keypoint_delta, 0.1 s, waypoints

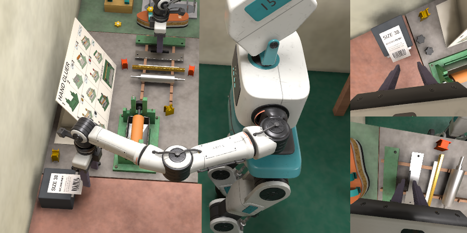R 18 1561 1585, 0 100 0, -4 0 -100, 26. L -207 1501 897, 0 100 0, 27 0 96, 61. Base. Camera 1616, 4 79 61, 100 -5 0

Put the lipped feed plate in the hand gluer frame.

R500519500501501500500501500 L500501501 B500500500
